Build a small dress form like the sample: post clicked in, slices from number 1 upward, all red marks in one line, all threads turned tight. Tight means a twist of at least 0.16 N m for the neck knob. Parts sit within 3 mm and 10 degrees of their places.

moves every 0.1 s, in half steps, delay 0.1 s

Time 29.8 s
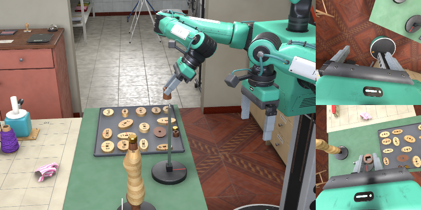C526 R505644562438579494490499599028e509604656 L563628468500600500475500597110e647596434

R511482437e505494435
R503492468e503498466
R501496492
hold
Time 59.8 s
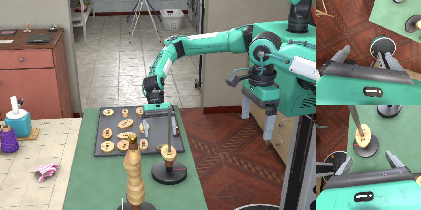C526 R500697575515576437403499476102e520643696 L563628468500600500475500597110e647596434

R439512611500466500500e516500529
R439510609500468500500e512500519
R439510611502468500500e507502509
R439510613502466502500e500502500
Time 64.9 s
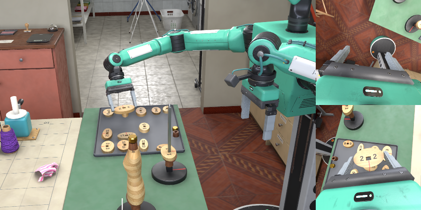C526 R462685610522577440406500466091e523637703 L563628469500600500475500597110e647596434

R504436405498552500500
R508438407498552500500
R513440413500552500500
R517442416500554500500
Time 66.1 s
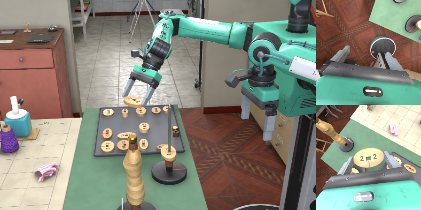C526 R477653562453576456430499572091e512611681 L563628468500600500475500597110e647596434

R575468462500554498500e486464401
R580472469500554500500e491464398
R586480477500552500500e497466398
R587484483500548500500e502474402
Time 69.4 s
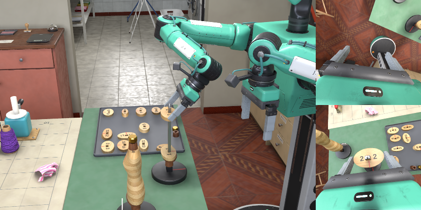C526 R507663551436576494490499599091e509607641 L563628468500600500475500597110e647596434

R502606502e497562488
R502602502e499562486
R502594504e501558488 Le496496500
R502576504e503546488
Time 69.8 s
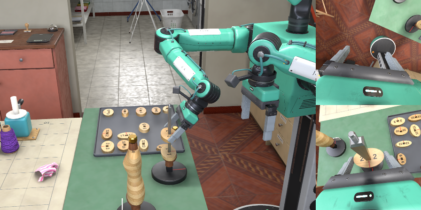C526 R507685551436576494490499599091e508620638 L563628468500600500475500597110e647596434

R502554504e502534496
R502526502e502518496
hold
hold
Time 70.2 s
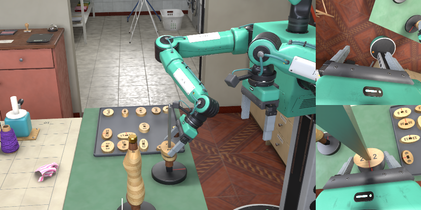C526 R507698551436576494489499599091e509627637 L563628468500600500475500597110e647596434

hold
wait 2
R500500502
R500504502
R502508504
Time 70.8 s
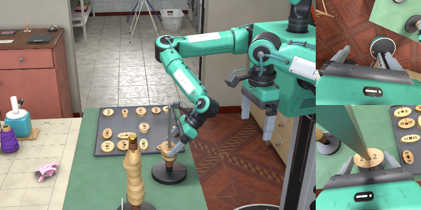C526 R507698551436576494489499599091e509627637 L563628468500600500475500597110e647596434

R502508504
R502508502
R500508502
R502498502
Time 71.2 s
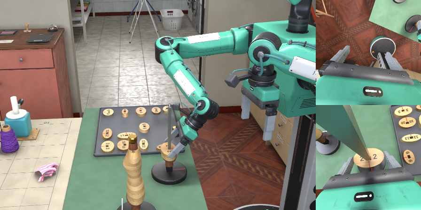C526 R507699551436576494489499599091e509628637 L563628468500600500475500597110e647596434

hold
R500498502
hold
hold
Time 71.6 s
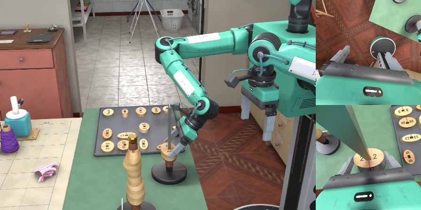C526 R507699551436576494489499599091e509628637 L563628468500600500475500597110e647596434

hold
R502498502500500500511
hold
hold
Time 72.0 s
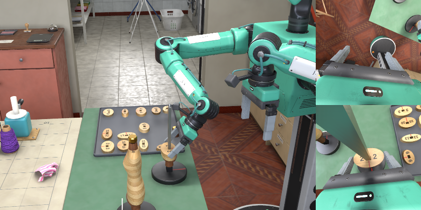C526 R507699551436576494489499599096e509628637 L563628468500600500475500597110e647596434

hold
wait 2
R527486506
R549472514500500500493
R556456539e497480514
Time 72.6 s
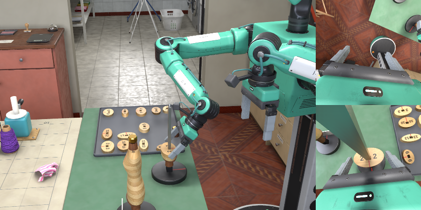C526 R509698552436577494489499599102e509628637 L563628468500600500475500597110e647596434

R542450569e494468543
R510454594498502500500e491466583
R477466604e493472609
R444484599e502478618
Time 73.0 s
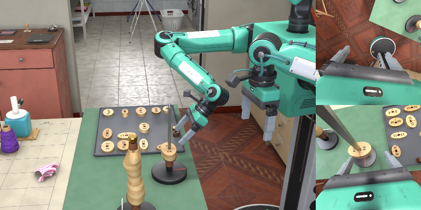C526 R517689564436576493489500599095e508623646 L563628468500600500475500597110e647596434

R425502587500500500500e508484618
R410516572e513492605
R403522560e515500587
R400530553e516508567
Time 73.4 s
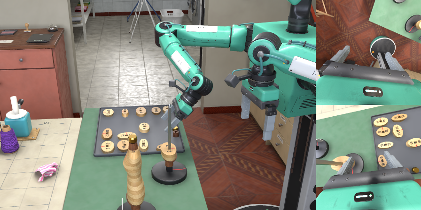C526 R502689581436577493490500599095e509619670 L563628468500600500475500597110e647596434

R400534549e513510559
R399534545e512510547
R397536545e509508535
R399540543e508516525 Le494502501
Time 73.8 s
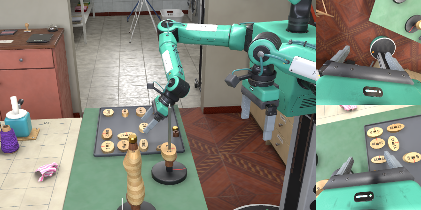C526 R481696591436577493490500599095e512620682 L563628468500600500475500597110e647596434

R399538541e505516516
R409548534e502524506
R422558527e499534494
R445558515e497534484
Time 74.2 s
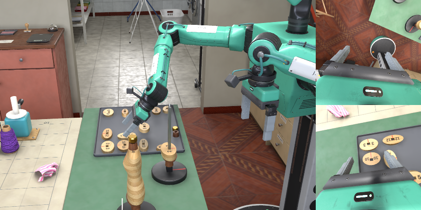C526 R460705599436577493490500599095e513624686 L563628468500600500475500597110e647597434

R468550505e494526478
R488528499e497518486
hold
hold
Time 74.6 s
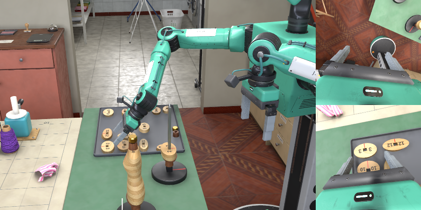C526 R451716601436577493490500599095e513629683 L563628468500600500475500597110e647597434

hold
R492518497500498500500
R481536492
R481544492500498500500
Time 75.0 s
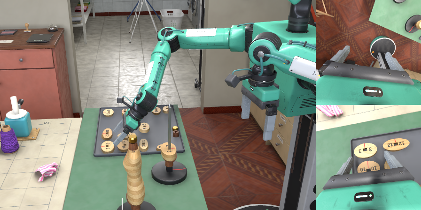C526 R451717600436576493489500599095e513630682 L563628468500600500475500597110e647597434

R486536495
R480522500e496512480
R470506499e494500478
R466498497
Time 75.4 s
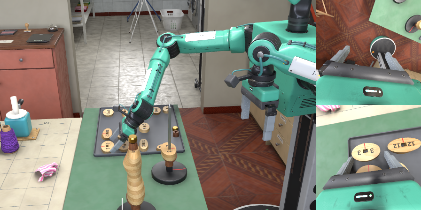C526 R446725599436577492488500599095e512635678 L563628468500600500475500597110e647597434

R468498499
R480498500
hold
hold
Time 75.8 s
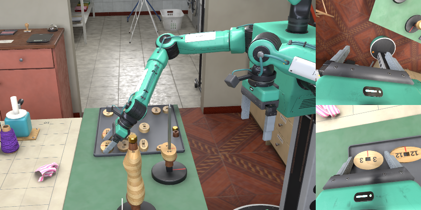C526 R440725598436577493488500599095e511635675 L563628468500600500475500597110e647597434

hold
R500498502500500500477
hold
hold
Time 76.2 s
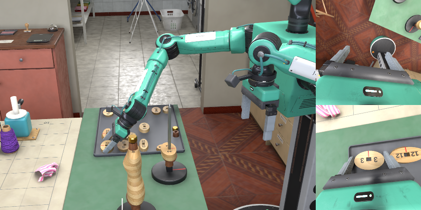C526 R440725598436577493488500599089e511635675 L563628468500600500475500597110e647597434

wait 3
R502468502
R504434500500496500500e499460514
R513404491500480500500e503440532
R523398484500464500500e508432542
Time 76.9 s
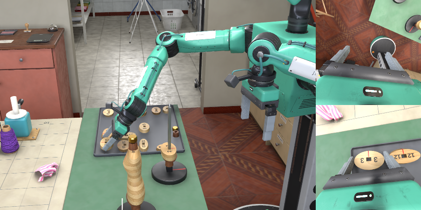C526 R440719598436577492487500599089e511631677 L563628468500600500475500597110e647597434

R528410478500454500500e510440541
R530424475500448500500e511444533 Le496494500
R532440473500446500500e510452525
R532444473498444500500e510452519
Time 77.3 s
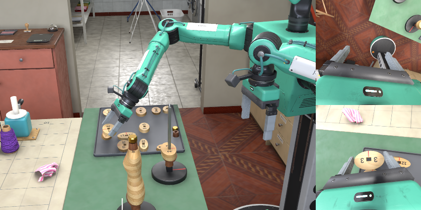C526 R445700593442577473458500591089e513618685 L563628468500600500475500597110e647596434

R534446475500444500500e509446511
R536444475500446500500e509450507
R536442475500446500500e509466509
R536444477500446500500
